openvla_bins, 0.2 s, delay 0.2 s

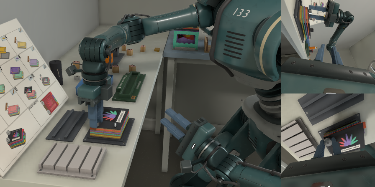R -125 77 930, -3 90 43, 34 -39 86, 24. L 74 65 885, -69 -58 43, 34 -78 -52, 24. Base. Camera 517, 2 -91 -42

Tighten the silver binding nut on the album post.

128 128 128 128 128 128 96 128 128 128 128 128 128 55 128 128 128
